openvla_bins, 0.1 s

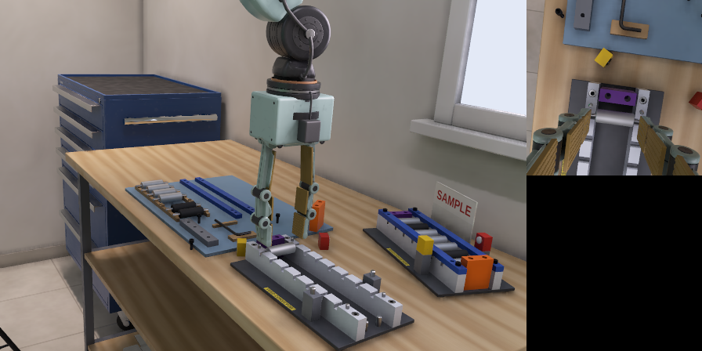R 36 93 941, -6 96 28, 83 -11 54, 66. Base. Camera 429, 6 -96 -27

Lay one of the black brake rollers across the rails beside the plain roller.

121 122 135 127 128 127 100 128 128 128
